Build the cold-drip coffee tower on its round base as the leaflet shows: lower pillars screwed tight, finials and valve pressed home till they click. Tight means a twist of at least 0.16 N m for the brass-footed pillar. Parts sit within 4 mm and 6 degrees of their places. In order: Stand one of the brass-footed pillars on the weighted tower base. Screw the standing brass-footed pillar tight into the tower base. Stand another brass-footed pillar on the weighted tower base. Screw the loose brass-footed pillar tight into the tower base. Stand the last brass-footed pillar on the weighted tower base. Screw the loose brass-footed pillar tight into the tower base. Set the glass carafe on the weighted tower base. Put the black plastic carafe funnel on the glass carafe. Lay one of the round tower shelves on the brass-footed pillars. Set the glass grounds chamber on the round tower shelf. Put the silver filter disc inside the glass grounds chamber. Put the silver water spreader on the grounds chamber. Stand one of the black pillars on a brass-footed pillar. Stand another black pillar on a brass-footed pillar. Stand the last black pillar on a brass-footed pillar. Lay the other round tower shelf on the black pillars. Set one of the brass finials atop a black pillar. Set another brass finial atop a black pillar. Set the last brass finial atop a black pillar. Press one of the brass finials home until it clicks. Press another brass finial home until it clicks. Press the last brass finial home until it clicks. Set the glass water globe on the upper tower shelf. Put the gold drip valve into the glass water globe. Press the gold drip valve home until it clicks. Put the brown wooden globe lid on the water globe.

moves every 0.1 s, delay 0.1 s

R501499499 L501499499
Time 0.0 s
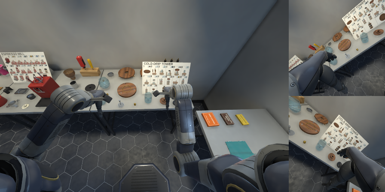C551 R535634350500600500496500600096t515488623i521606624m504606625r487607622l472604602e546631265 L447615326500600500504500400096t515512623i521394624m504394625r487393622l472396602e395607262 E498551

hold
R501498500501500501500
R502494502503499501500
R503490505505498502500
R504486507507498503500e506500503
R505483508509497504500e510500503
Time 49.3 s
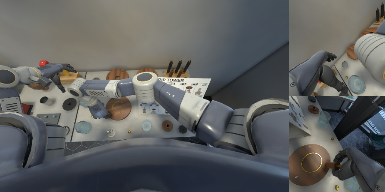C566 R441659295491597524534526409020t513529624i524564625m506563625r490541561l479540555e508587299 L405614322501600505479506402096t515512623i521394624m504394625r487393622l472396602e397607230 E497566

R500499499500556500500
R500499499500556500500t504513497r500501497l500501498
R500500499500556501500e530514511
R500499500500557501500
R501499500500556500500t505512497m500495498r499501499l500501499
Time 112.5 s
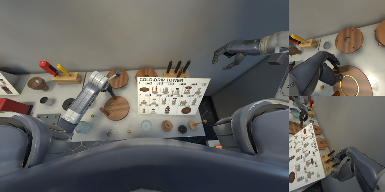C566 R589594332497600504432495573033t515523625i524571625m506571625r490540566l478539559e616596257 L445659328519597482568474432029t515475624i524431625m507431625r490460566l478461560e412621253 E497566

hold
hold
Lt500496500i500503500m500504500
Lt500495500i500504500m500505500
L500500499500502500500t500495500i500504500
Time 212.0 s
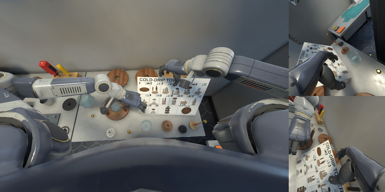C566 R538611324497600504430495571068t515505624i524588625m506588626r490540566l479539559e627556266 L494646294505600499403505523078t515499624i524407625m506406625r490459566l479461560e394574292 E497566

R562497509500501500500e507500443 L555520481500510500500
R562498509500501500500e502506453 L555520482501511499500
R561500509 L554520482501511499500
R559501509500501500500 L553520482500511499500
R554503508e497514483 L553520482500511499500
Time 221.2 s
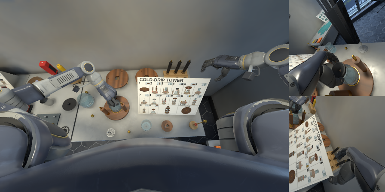C566 R588614332496600504432495573068t515505624i524588625m506588626r490540566l479539559e627565238 L449656310504600497426505567051t515485624i524419626m506419625r490457556l478458551e386581276 E497566

L500506499
L500505499
L500504499
L499504499
hold
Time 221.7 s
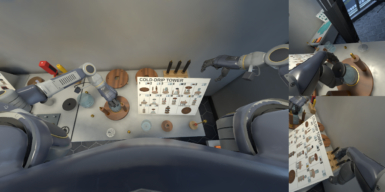C566 R588614332496600504432495573068t515505624i524588625m506588626r490540566l479539559e627565238 L449659310504600497426505567051t515485624i524419626m506419625r490457556l478458551e386583276 E497566

hold
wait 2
L500500499
L500500498
hold
hold
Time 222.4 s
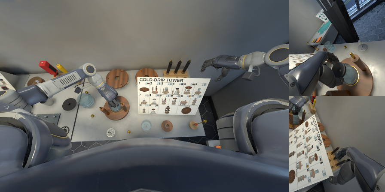C566 R588614332496600504432495573068t515505624i524588625m506588626r490540566l479539559e627565238 L449659310504600497426505567051t515485624i524419626m506419625r490457556l478458551e386583276 E497566

hold
Lt500494500i499503500m500503500
Lt501500500i500500501m500501500
Lt500502500i500498500m500498500
Lt500502500i500497500m500497500
Lt500503500i500496500m500496500
Lt500508500i500492500m500492500r500501502l500501501
Lt500509500r500503503l501503503
Li500496499r500502506l501502505
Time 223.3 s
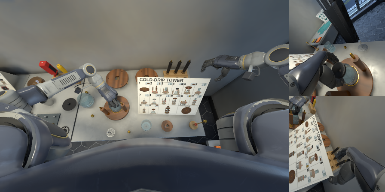C566 R588614332496600504432495573068t515505624i524588625m506588626r490540566l479539559e627565238 L449659310504600497426505567065t515492624i524412626m506412626r490458557l478459551e386583276 E497566

Lt500503500r500501504
Lr500500503l500500503
Lr500500502l500499503
Lr500500502l500500504
Lr500500502l500500502
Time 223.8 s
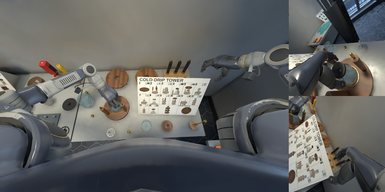C566 R588614332496600504432495573068t515505624i524588625m506588626r490540566l479539559e627565238 L449659310504600497426505567072t515497624i524410625m506409625r490460563l478460558e386583276 E497566

L499499499r500500502l500500501
L499495499r500500502l501500501
L500489499r500500502
L500482499e496488502
L499474499
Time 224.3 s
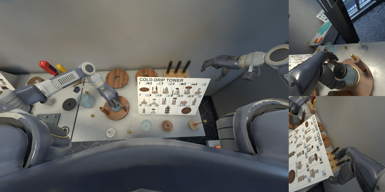C566 R588614332496600504432495573068t515505624i524588625m506588626r490540566l479539559e627565238 L449655310504600497426505567072t515497624i524410625m506409625r490460566l479461560e385580276 E497566

L499469499
L500467499
L500471499e496486501
L500479499e497488501
L499487499
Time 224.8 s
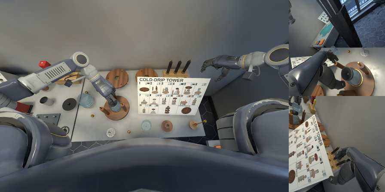C566 R588614332496600504432495573068t515505624i524588625m506588626r490540566l479539559e627565238 L449639310504600497426505567072t515497624i524410625m506409625r490460566l479461560e382573276 E497566

L499494499
hold
L500500499
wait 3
L500499499
Re501502501 Le500502501
Re501504501 Le499504501
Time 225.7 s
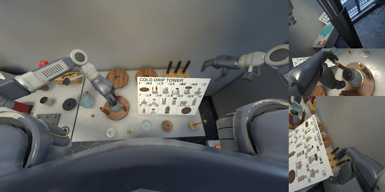C566 R588614332496600504432495573068t515505624i524588625m506588626r490540566l479539559e627565238 L449638310504600497426505567072t515497624i524410625m506409625r490460566l479461560e382573275 E497566

R499498499e501505501 Le499506501
Re501506501 Le498507500
Re501508501 L499499499e498509500
Re501509501 Le498510500
R500499499e501509502 Le498509501
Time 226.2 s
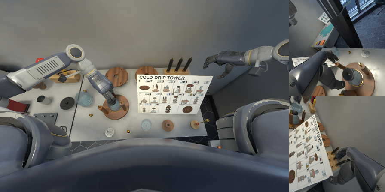C566 R588606332496600504432495573068t515505624i524588625m506588626r490540566l479539559e627561238 L449630310504600497426505567072t515497624i524410625m506409625r490460566l479461560e381569275 E497566

Re501510502 Le499510501
R500499499500501500500e501510502 Le499510501
Re501510502 Le499511501
Re500510502 Le499511501
Re500509503 Le499509500
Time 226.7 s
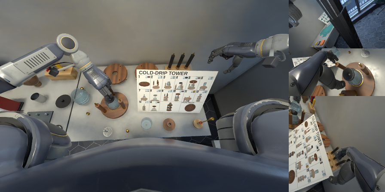C566 R588595332496600504432495573068t515505624i524588625m506588626r490540566l479539559e628555239 L449619310504600497426505567072t515497624i524410625m506409625r490460566l479461560e380563275 E497566

Re500507503 Le500508501
R500500499e500506502 L500501499e500507501
R500501499e500505502 Le501505502
hold
hold
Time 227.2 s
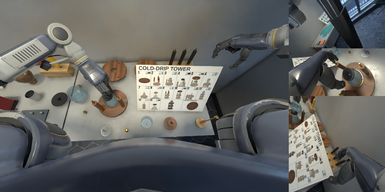C566 R588588332496600504432495573068t515505624i524588625m506588626r490540566l479539559e628552239 L449612310504600497426505567072t515497624i524410625m506409625r490460566l479461560e380559275 E497566

hold
hold
L499490498t500504500i500495500m500496500
L499479499t500509500i500491500m500491500
L500469499
Re500500501 L502463501500499500500e502481504
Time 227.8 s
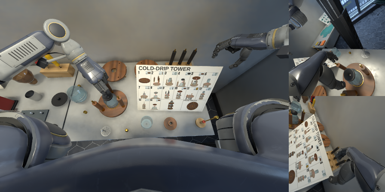C566 R588589332496600504432495573068t515505624i524588625m506588626r490540566l479539559e628552239 L449606310504600497426505567084t515503624i524403625m506404626r490460566l479461560e380557275 E497566

L509462509500494500500e505478509
L518464519500489500500e509478515
L528469529500484500500e514479522
L535476537500480501500
L539485542500477501500
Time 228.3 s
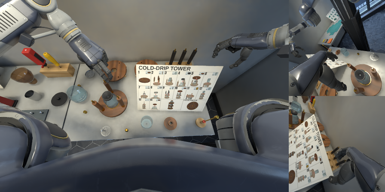C566 R588588333496600504432495573068t515505624i524588625m506588626r490540566l479539559e628551240 L458587320504600498415504552090t515506624i524401625m506401625r490460566l479461560e386545285 E497566

L541493544501476500500e522489527
L541499544501475500500e524489526
L540504544501475501500e526492526
L540511543501476501500e528496526
L539516543501476501500e530497525
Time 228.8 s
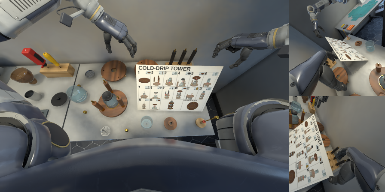C566 R588588332496600504432495573068t515505624i524588625m506588626r490540566l479539559e628551239 L480585345502600499400503509090t515506624i524401625m506401625r490460566l479461560e400540299 E497566

L538521542501477501500e533497524
L537525541502478500500
L535531538502478500500
L532536536501479501500
L529541533501482501500e538514519
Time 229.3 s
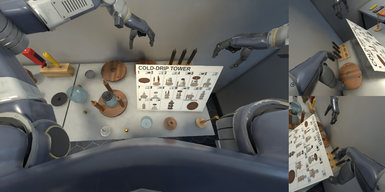C566 R588588332496600504432495573068t515505624i524588625m506588626r490540566l479539559e627551239 L501598367501600499405501468090t515506624i524401625m506401625r490460566l479461560e419541312 E497566

L527546530501484500500e538517516
L523551525501485500500e537523514
L518555521501487501500e534529510
Re500501503 L513558516501491501500e531534507
L510559512501493500500e529537504
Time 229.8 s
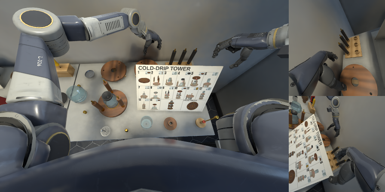C566 R588588332496600504432495573068t515505624i524588625m506588626r490540566l479539559e627551239 L513621381501600499417500445090t515506624i524401625m506401625r490460566l479461560e435550318 E497566

L506556507501495500500
L502550503502497501500
L499540500
L499528499
L499514499
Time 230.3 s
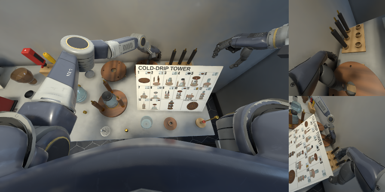C566 R588588332496600504432495573068t515505624i524588625m506588626r490540566l479539559e627551239 L517650385500600500421500438090t515506624i524401625m506401625r490460566l479461560e447571317 E497566

L499504498500500500500
hold
L498500498
hold
L499502499
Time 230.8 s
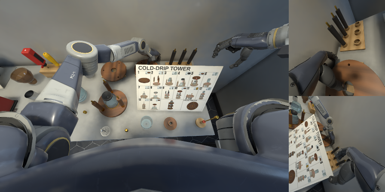C566 R588588332496600504432495573068t515505624i524588625m506588626r490540566l479539559e627551239 L517652385500600500421500438090t515506624i524401625m506401625r490460566l479461560e447572317 E497566

L499505499
L499510499
L499513499
L500512498
L499509498
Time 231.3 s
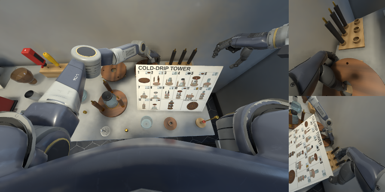C566 R588588332496600504432495573068t515505624i524588625m506588626r490540566l479539559e627551239 L517658385500600500421500438090t515506624i524401625m506401625r490460566l479461560e449576316 E497566

L499504499
hold
L499499499
hold
Lt500495500i500505500m500504500
Lt500494500i500506500m500505500
Li500506500
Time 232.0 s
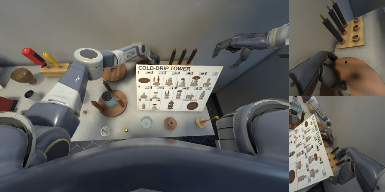C566 R588588332496600504432495573068t515505624i524588625m506588626r490540566l479539559e627551239 L517659385500600500421500438088t515505624i524402625m506401625r490460566l479461560e450577316 E497566

L499499498t500495500i499500500m500505500
Lt500495500m500505500
Lt500495500m500505500
Lt500495500m500505500
Lt500499500m500501500
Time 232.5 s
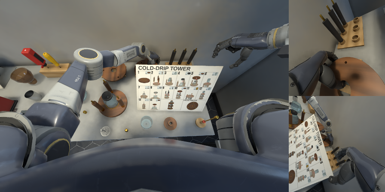C566 R588588332496600504432495573068t515505624i524588625m506588626r490540566l479539559e627551239 L517659385500600500421500438074t515496624i523404625m506409625r490460566l479461560e450577316 E497566

Lt501481499i500511501m500509499r500500499l500500499
Lt502462494i499522501m500518497r500500497l500500497
Lt504447486i498529499m499526494
Lt504450487i498525499m499528494r500500497
Lt504449485i498527498m499531493r500500497l501499497
hold
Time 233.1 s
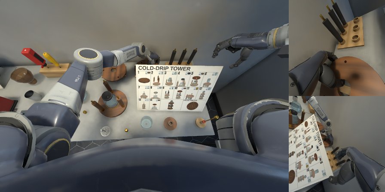C566 R588588332496600504432495573068t515505624i524588625m506588626r490540566l479539559e627551239 L517659385500600500421500438067t515492625i523409626m506409625r490460563l479461557e450577316 E497566

Lt504449484r500500497
Lr500500497l500500498
hold
Lr500499497l500500498
hold
hold
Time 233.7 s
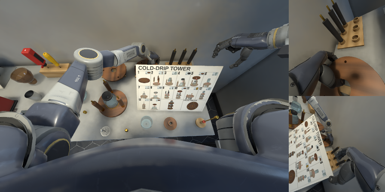C566 R588588332496600504432495573068t515505624i524588625m506588626r490540566l479539559e627551239 L517659385500600500421500438067t515492625i523409626m505410625r490459557l479460552e450577316 E497566

Lr499499499l500499499
hold
hold
Lt503449484r500498499l500499499
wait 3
Le501506498
Le499511496
L499499499e499513495
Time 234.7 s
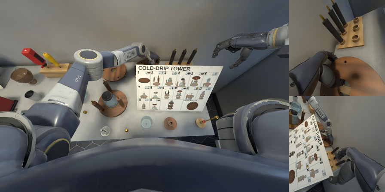C566 R588588332496600504432495573068t515505624i524588625m506588626r490540566l479539559e627551239 L517660385500600500421500438067t515492625i523409626m505410625r490457556l478458551e449580315 E497566

Le500513495
Le501513495
Le502513494
Le502513494
Le503513494
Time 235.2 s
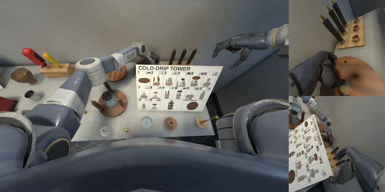C566 R588588332496600504432495573068t515505624i524588625m506588626r490540566l479539559e627551239 L517660385500600500421500438067t515492625i523409626m505410625r490457556l478458551e449586312 E497566

Le504513494
Le506512493
L499495498
L499490499
L499481499
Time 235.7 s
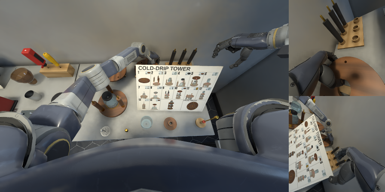C566 R588588332496600504432495573068t515505624i524588625m506588626r490540566l479539559e627551239 L517658385500600500421500438067t515492625i523409626m505410625r490457556l478458551e449591310 E497566

L500473498
L499465499
L499458498
L498452497
L497447496
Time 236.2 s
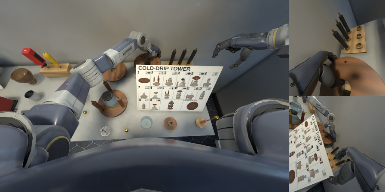C566 R588588332496600504432495573068t515505624i524588625m506588626r490540566l479539559e627551239 L517639385500600500421500438067t515492625i523409626m505410625r490457556l478458551e443585312 E497566

L495444494500501500500
L493444491500502500500e486477507
L490445487499502500500
L488446484499503500500
L485448480499503500500
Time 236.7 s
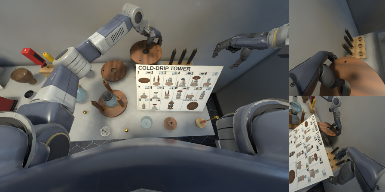C566 R588588332496600504432495573068t515505624i524588625m506588626r490540566l479539559e627551239 L513609380501600501419501441067t515492625i523409626m505410625r490457556l478458551e434574315 E497566

L483450477499503501500e481479500
L480453473499504501500
L477457469499505500500
L474462466499506500500
L472467463499506500500
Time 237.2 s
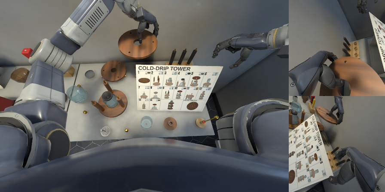C566 R588588332496600504432495573068t515505624i524588625m506588626r490540566l479539559e627551239 L502585365500600501415500447067t515492625i523409626m505410625r490457556l478458551e421567313 E497566

L470473460499507500500e470495487
L468479457499507500500e468497484
L466486456499507500500
L465494455499508500500
L466502455499508500500e468511473
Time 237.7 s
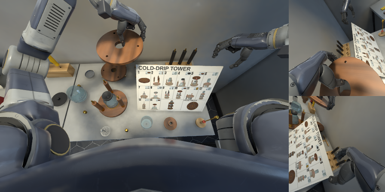C566 R588588332496600504432495573068t515505624i524588625m506588626r490540566l479539559e627551239 L485576343501600501409501459067t514492625i523409626m505410625r490457556l478458551e404569303 E497566

L467510456499507501500e468514469
L468519457499507501500e473523466
L470526460499507500500e478532462
L474534465498506500500e483537459
L478541471499505500500e490539457
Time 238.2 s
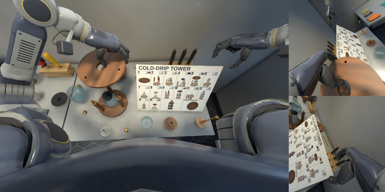C566 R588588332496600504432495573068t515505624i524588625m506588626r490540566l479539559e628551239 L469588321500600501405500470067t514492625i523409626m505410625r490457556l478458551e390582283 E497566

L483543478499504500500
L489543484t503449484m501530493
L493539489500502501500
L496533494
L498526497e505514483
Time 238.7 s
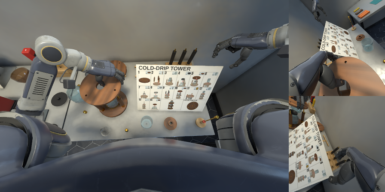C566 R588588333496600504432495573068t515505624i524588625m506588626r490540566l479539559e628551239 L463610314500600500403500474067t513492625i524410626m507410625r490457556l478458551e392601264 E497566

L499519498e504509488
L500511499e502505493
L500504499
hold
hold
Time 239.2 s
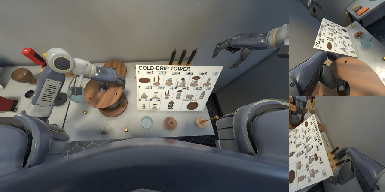C566 R588588333496600504432495573068t515505624i524588625m506588626r490540566l479539559e628551239 L463617313500600500403500474067t513492625i524410626m507410625r490457556l478458551e393604260 E497566

L499500499499499501500
L499502498498498501500t506449484i497526497
L499504498499498501500
L499504499
L499504499
L499504499
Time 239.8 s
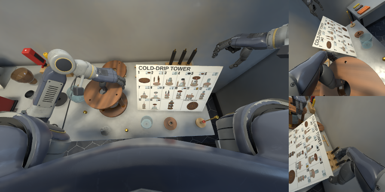C566 R588588333496600504432495573068t515505624i524588625m506588626r490540566l479539559e628551239 L463618313499600499404499472067t514492625i524410625m507410625r490457556l478458551e394605259 E497566

L500504499
L500504499
L499503499
L499502499
hold
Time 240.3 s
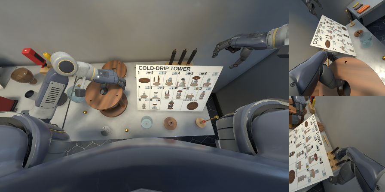C566 R588588333496600504432495573068t515505624i524588625m506588626r490540566l479539559e628551239 L463621313499600499404499472067t514492625i524410625m507410625r490457556l478458551e395606257 E497566

hold
hold
L499503499
L499507499
L499509499t507448484m499530494
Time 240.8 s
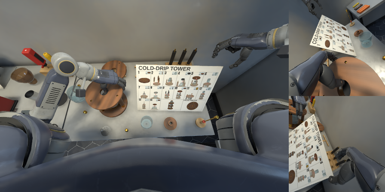C566 R588588333496600504432495573068t515505624i524588625m506588626r490540566l479539559e628551239 L463622313499600499404499472067t514492625i524410625m507410625r490457556l478458551e395607256 E497566

L500510498
L500509498
L499506499
L499503499
hold
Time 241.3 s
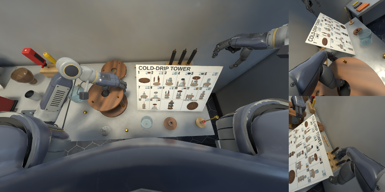C566 R588588333496600504432495573068t515505624i524588625m506588626r490540566l479539559e628551239 L463627313499600499404499473067t514492625i524410625m507410625r490457556l478458551e397609254 E497566

hold
Lt503472496i498513500m500516498
Lt500499500i500500501m500501500
Lt500502500i500499500m500499500
Lt500502500i500497500m500497500
Lt500503499i500497499m500497500
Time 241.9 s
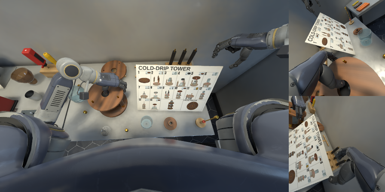C566 R588589333496600504432495573068t515505624i524588625m506588626r490540566l479539559e627551240 L463627313499600499404499472072t514495624i524408626m507408625r490457556l478458551e397609254 E497566

Lt501508499i500493500m500493500r500501502l500501501
Lt501515499i500491500m500486500r500503503l501502505
Lt501511500i499494501m500490500r500502506l500501503
Lt500505500i500497500m500496500r500501504l501502506
Lt500499501i500502500m500504500r500500503
